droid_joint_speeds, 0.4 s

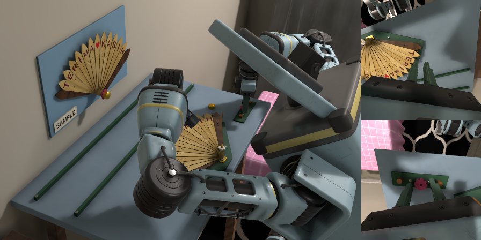R joints 132 74 -85 135 -82 96 -136, 382 -309 830, 0 0 -100, -30 95 0, 44. L joints 148 42 -87 111 112 -100 41, 460 178 945, 0 -1 -100, 50 87 -1, 14. Torso joints 249. Base. Camera 45 1042 1700, 33 -75 -57, -91 -42 3

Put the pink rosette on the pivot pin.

[-0.02, 0.00, 0.00, 0.00, -0.02, -0.01, 0.00, 0.60, 0.00, 0.00, 0.00, 0.00, 0.00, 0.00, 0.00, 0.87, 0.000, 0.000, 0.000, 0.000]
